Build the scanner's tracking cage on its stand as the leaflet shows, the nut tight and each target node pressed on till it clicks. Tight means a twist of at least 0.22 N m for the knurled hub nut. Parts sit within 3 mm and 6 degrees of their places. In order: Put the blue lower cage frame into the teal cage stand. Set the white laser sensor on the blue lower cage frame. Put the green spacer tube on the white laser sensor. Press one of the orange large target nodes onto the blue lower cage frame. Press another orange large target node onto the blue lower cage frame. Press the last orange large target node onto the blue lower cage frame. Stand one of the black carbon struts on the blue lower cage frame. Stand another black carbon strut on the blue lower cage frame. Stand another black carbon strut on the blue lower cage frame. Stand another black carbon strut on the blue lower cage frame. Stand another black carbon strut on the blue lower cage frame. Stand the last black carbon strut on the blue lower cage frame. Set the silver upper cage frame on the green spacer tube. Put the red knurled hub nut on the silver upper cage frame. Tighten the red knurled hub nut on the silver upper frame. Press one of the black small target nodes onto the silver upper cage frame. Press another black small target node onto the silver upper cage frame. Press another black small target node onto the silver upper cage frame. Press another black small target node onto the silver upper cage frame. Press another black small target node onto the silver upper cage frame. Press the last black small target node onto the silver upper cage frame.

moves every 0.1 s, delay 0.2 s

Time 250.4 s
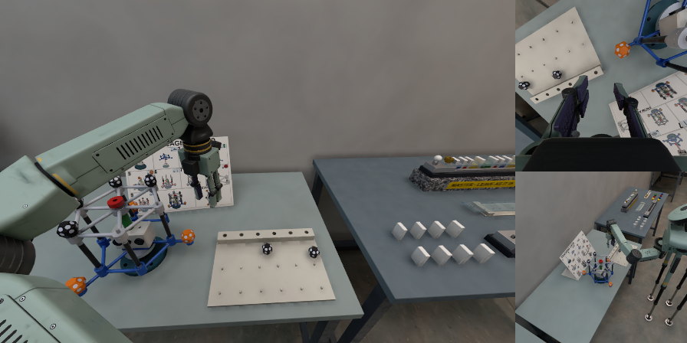C534 R466589353499600501407499536043e418548278

R549522494500494499500e510502522
R549522494500495499500
R548523495500495499500
R549523496500494500500e518509532
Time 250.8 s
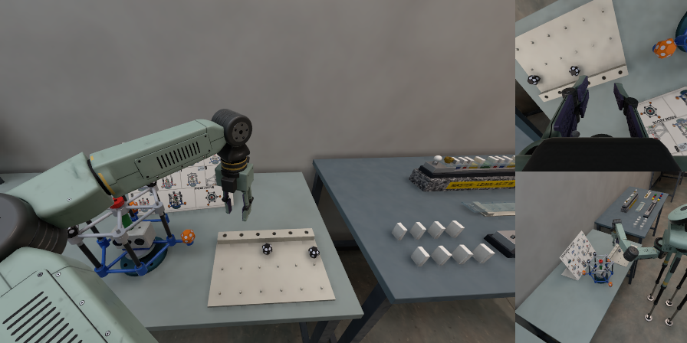C534 R488599350500600500404500528043e422548287

R548521497500494500500e520517536
R550523498500494499500e525513536
R549522499501494499500e528505532
R549521499501494499500
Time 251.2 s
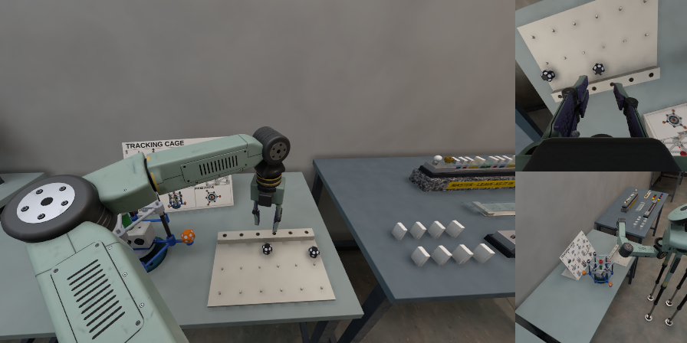C534 R509608348499600500402499520043e430551300

R549522499500494499500
R548522500500495499500
R547521501500495499500
R542518501501495500500
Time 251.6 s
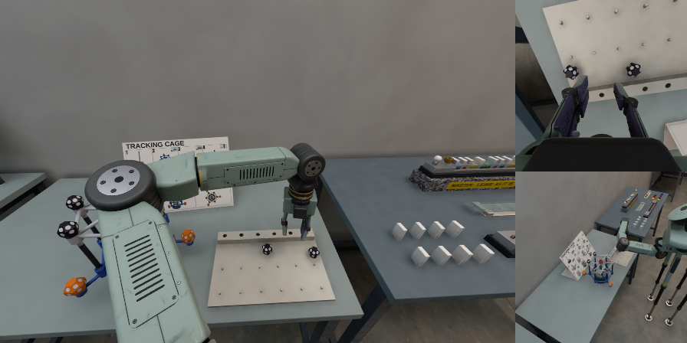C534 R530618348500600500401500511043e444553314

R536515501501496500500
R524510501501497499500
R514507501500498499500
R506503501
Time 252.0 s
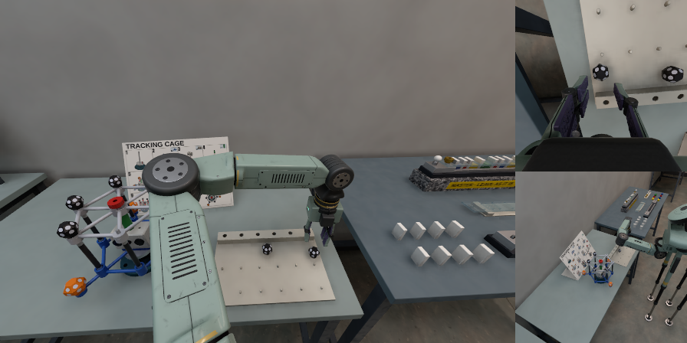C534 R547626348499600500400499504043e460555324

hold
hold
hold
hold
R498500498500499500500
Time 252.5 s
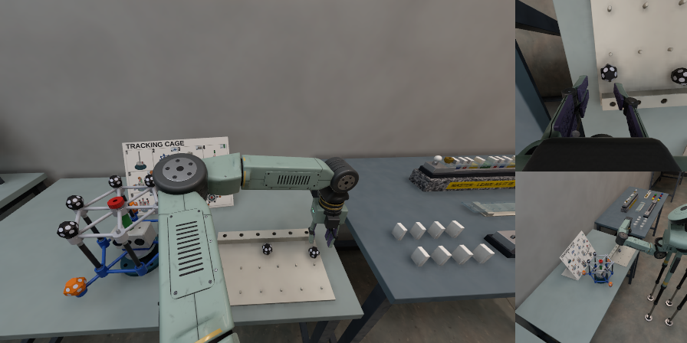C534 R550627348500600500400500503043e463556326

R496500496500498500500
R495500496
R495500497500498500500
hold
